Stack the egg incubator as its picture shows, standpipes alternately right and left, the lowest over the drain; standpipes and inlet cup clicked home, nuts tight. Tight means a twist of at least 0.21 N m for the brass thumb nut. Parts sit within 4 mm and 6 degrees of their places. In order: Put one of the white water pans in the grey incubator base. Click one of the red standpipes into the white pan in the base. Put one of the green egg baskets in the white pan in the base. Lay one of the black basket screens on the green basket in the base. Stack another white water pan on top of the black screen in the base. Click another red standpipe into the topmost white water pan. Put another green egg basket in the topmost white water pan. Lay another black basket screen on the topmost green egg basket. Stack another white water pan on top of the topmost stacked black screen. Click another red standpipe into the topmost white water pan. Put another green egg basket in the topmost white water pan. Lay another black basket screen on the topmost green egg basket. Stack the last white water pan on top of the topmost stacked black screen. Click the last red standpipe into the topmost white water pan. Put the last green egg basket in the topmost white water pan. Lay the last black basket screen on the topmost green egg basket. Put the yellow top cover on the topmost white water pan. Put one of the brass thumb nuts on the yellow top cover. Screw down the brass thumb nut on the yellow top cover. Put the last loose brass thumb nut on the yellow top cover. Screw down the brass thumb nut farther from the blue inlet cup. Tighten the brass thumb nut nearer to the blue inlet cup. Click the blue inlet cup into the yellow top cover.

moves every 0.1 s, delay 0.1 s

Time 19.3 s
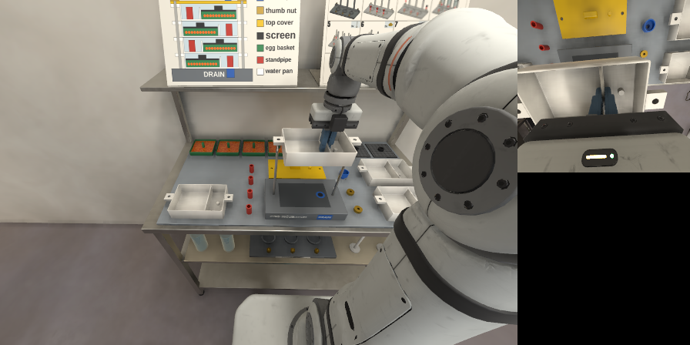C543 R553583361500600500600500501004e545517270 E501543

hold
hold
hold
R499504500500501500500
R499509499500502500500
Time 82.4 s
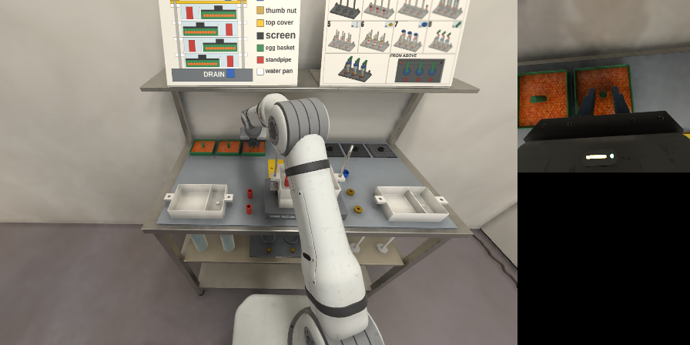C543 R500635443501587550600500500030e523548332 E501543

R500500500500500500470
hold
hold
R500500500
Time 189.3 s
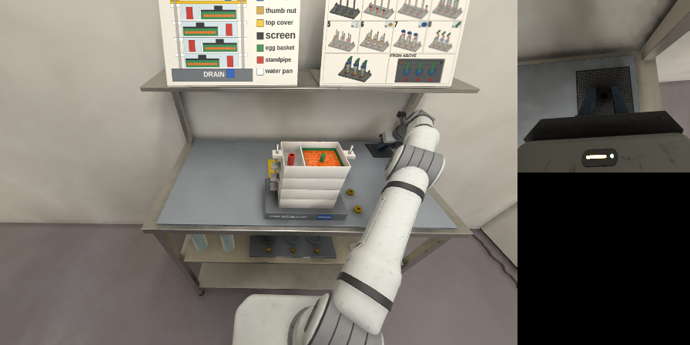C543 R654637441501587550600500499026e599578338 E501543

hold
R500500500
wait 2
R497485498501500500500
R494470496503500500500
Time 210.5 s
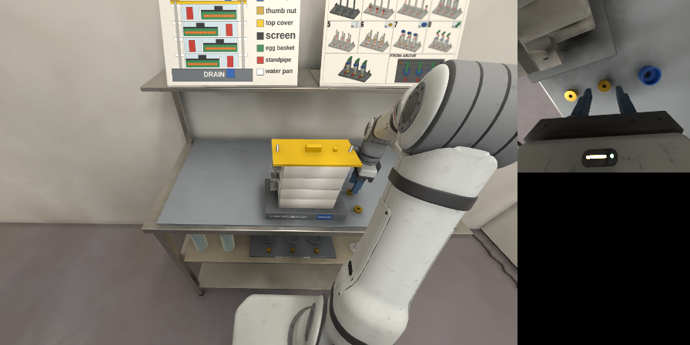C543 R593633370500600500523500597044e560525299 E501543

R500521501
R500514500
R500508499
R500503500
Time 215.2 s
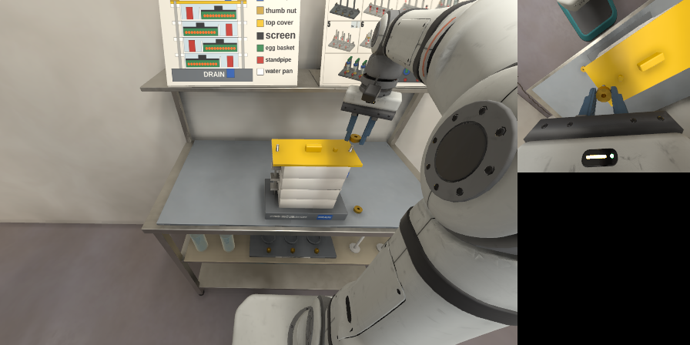C543 R570573359501600501412501547026e546517269 E501543

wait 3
R502505502
R503509504
R503510504
R501508502
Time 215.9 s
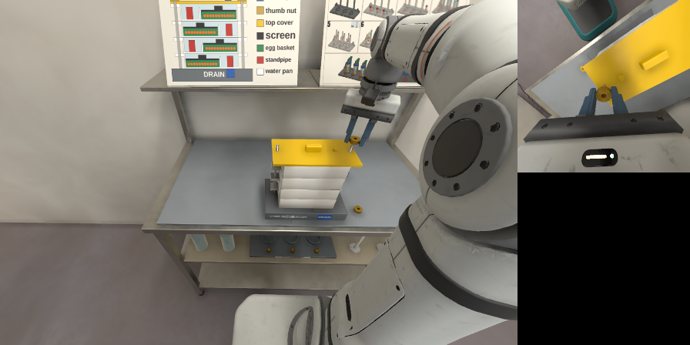C543 R571576360501600501412501547026e546518271 E501543

R500506500
R500506500
hold
hold
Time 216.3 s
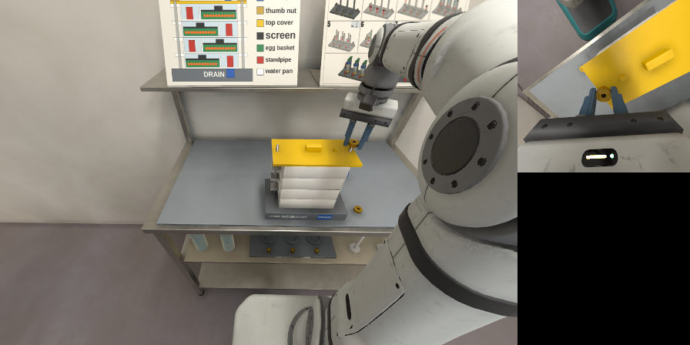C543 R571578360501600501412501547026e546518271 E501543

hold
R500505500
R500511500
R500510500500502500500
R500504500500507500500
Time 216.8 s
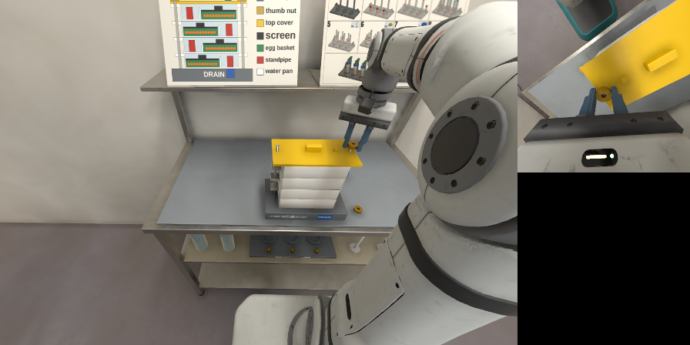C543 R571581360501600501412501547026e546518271 E501543

R500501500500526500500
R500501500500546500500
R500500500500557501500
R500500500500559501500
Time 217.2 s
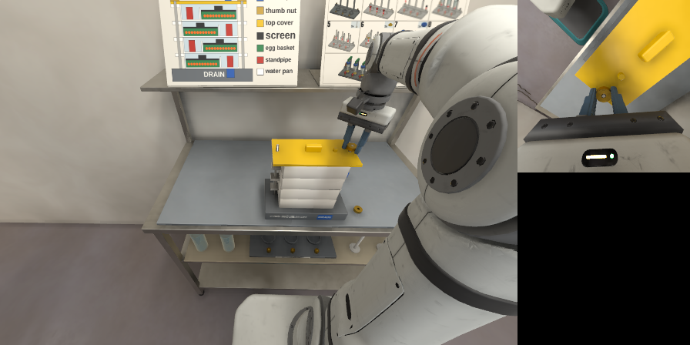C543 R571581360501600501440500580025e546518271 E501543

R500500500500559501500
R500500500500559501500
R500500500500559501500
R500500500500559501500
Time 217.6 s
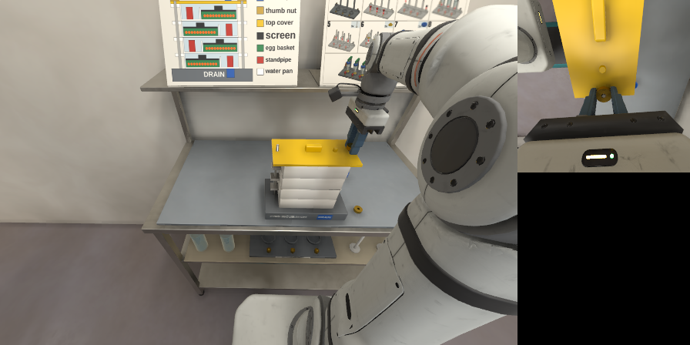C543 R571581360501600501518499598025e546518271 E501543

R500500500500559500500
R500500500500560500500
R500500500500560501500
R500500500500559500500
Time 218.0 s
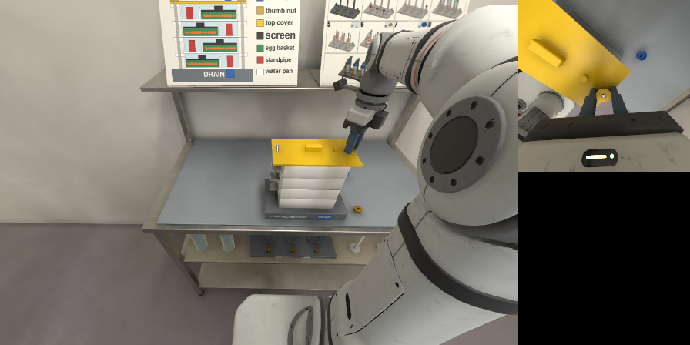C543 R571581360501600501585499552025e546518271 E501543

R500500500500559500500
R500500500500559501500
R500500500500559500500
R500500500500559500500
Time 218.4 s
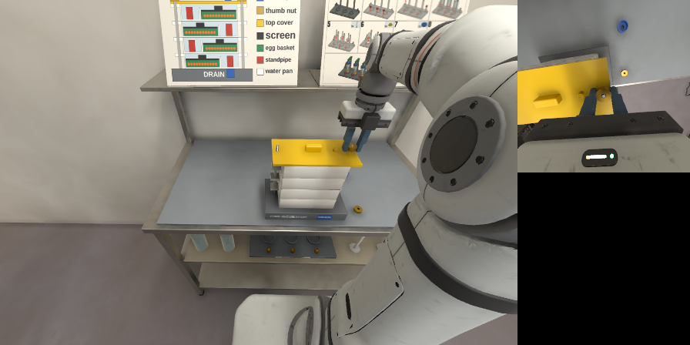C543 R571581360501600500596499473025e546518271 E501543

R500500500501559501500
R500500500501559501500
R500500500500559501500
R500500500500559501500
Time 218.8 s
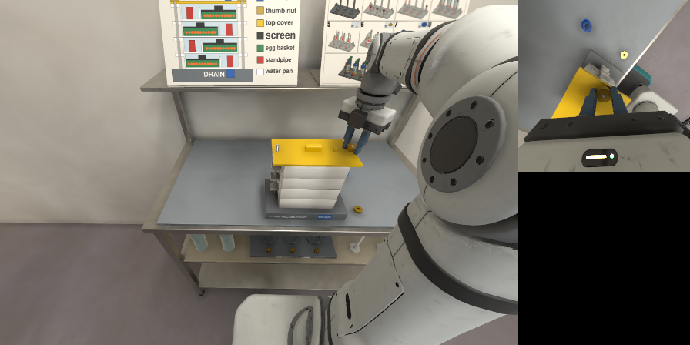C543 R571581360501600500545500411025e546518271 E501543

R500500500500559500500
R500500500500559500500
R500500500501559500500
R500500500500559500500
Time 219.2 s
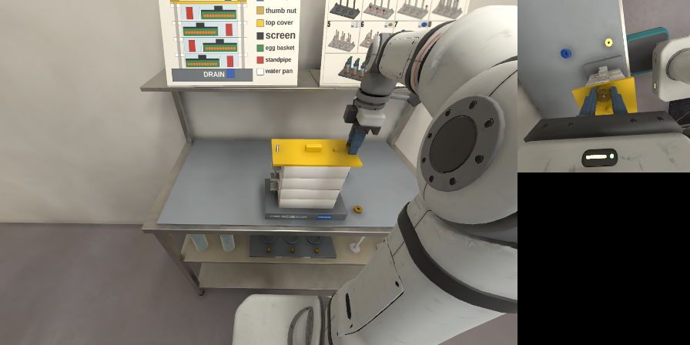C543 R571581360501600500464501407025e546518271 E501543

R500499500500559500500
R500499500501559500500
R500499500501559500500
R500499500500556500500
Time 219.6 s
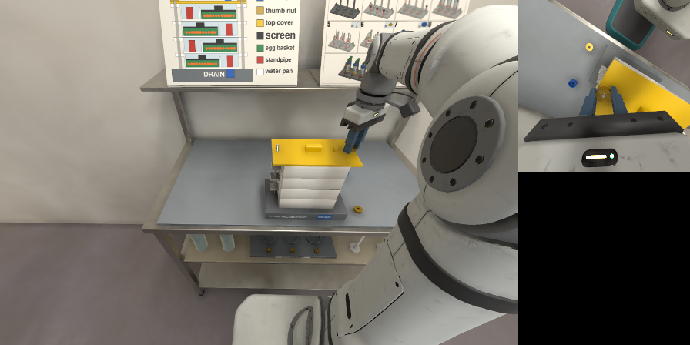C543 R571581360501600501407501463025e546518271 E501543

R500499500500537500500
hold
hold
hold
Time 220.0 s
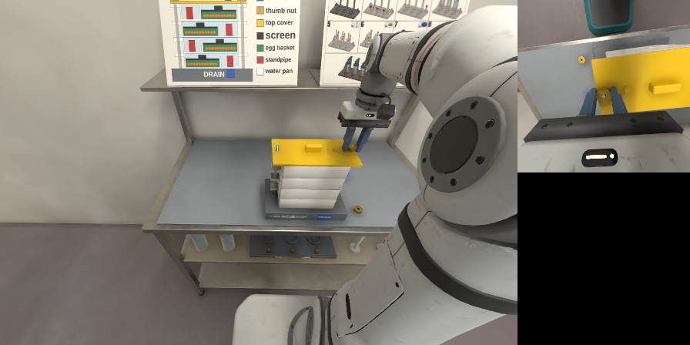C543 R571581360501600500400501505025e546518271 E501543

R500499500500500500514
R500499500500496500508
R500499500500477500500
R500500500500455500500
R500500500500443500500
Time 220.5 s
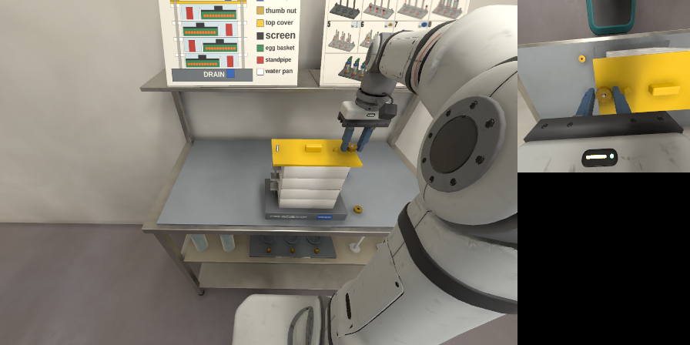C543 R571581360501600500401501485033e546518271 E501543

R500500500500441500500
R500500499500441500500
R500500499500441500500
R500500500500441500500
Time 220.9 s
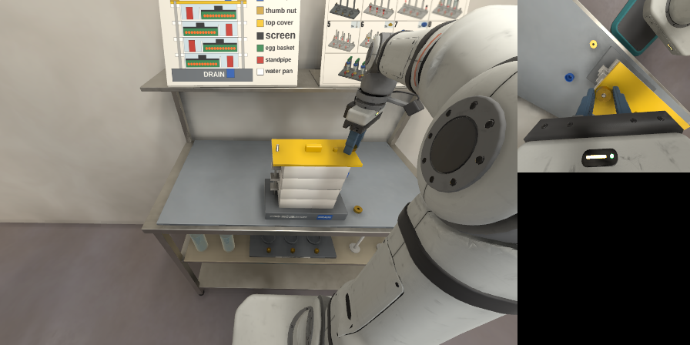C543 R571581360501600501445501417033e546518271 E501543

R500500500500440500500
R500500500500440500500
R500500500500441500500
R500500500500441500500
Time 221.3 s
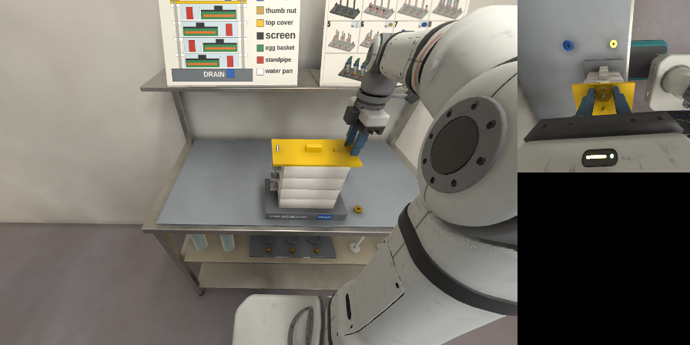C543 R571581360501600501525500403033e546518271 E501543

R500500500500441500500
R500500500500441499500
R500500500500441499500
R500500500500440500500
